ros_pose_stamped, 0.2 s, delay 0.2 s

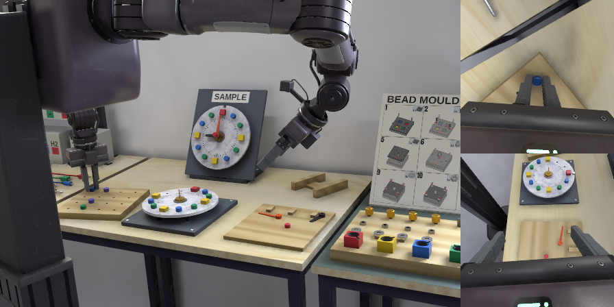R 411 -188 189, -28 64 -72, 92 40 0, 110. L 274 422 34, 0 0 -100, 97 -23 0, 17. Base. Camera -530 -1083 571, 65 71 -27, 73 -68 -7
right_pose: {position: {x: 0.4106, y: -0.1878, z: 0.1888}, orientation: {x: -0.510, y: -0.774, z: -0.206, w: 0.315}}
right_gripper: {position: 0.1097}
left_pose: {position: {x: 0.2743, y: 0.4221, z: 0.0343}, orientation: {x: -0.784, y: -0.621, z: 0.001, w: 0.001}}
left_gripper: {position: 0.0167}
base: {forward: 0.0000, left: 0.0000, turn_left: 0.000}

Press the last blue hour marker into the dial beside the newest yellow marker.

right_pose: {position: {x: 0.4104, y: -0.1878, z: 0.1889}, orientation: {x: -0.510, y: -0.774, z: -0.206, w: 0.315}}
left_pose: {position: {x: 0.2745, y: 0.4214, z: 0.0406}, orientation: {x: -0.784, y: -0.621, z: 0.000, w: 0.001}}
left_gripper: {position: 0.0000}
base: {forward: 0.0001, left: 0.0000, turn_left: 0.000}
